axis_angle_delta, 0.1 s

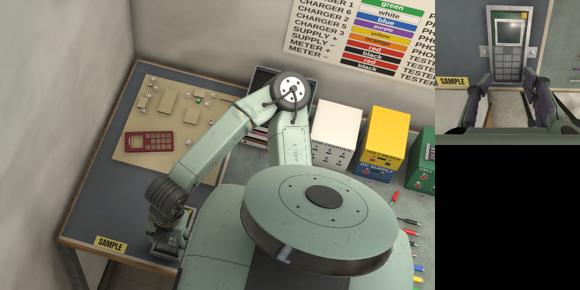R 240 286 50, 0 0 -100, 1 -100 0, 62. Base. Camera -330 93 1525, 50 9 -86, 26 -96 5

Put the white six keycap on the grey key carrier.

position: 0.1 0.0 0.0; rotation: 0.01 -0.01 1.00 10.4; gripper: 6.3
base: 0.0 0.0 0.0
